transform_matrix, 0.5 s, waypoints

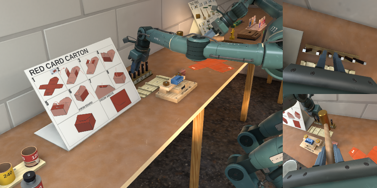R 432 -32 202, 67 34 -66, 46 -89 1, 23. L 712 173 77, 37 -4 -93, -10 -99 0, 22. Base. Camera 38 1268 613, 45 -76 -47, -87 -49 -4
right matrix: 0.587 0.457 0.669 0.432 0.307 -0.890 0.338 -0.032 0.749 0.007 -0.662 0.202; gripper: 0.023
left matrix: 0.924 -0.102 0.368 0.712 -0.095 -0.995 -0.038 0.173 0.370 0.000 -0.929 0.077; gripper: 0.022
base: 0.000 0.000 0.000

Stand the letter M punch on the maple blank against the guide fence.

right matrix: 0.570 0.457 0.683 0.432 0.299 -0.890 0.345 -0.033 0.765 0.008 -0.644 0.205; gripper: 0.000
left matrix: 0.924 -0.103 0.369 0.712 -0.095 -0.995 -0.038 0.173 0.371 0.000 -0.929 0.077; gripper: 0.007
